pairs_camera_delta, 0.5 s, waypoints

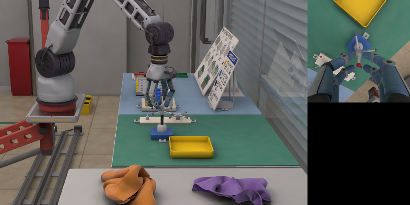R 18 3 1842, -1 96 28, -76 18 -62, 21, tips 18 -19 146, 18 19 146, -18 19 146, -18 -18 146. Camera 1534, 1 -96 -29

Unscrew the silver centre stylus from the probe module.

position x=+17 y=+0 z=+3 rotation rx=-0.6 ry=+54.3 rz=+16.2 grip=-1 thumb thumb_x=+0 thumb_y=+0 thumb_z=+0 index index_x=+0 index_y=+0 index_z=+0 middle middle_x=+0 middle_y=+0 middle_z=+0 ring ring_x=+0 ring_y=+0 ring_z=+0
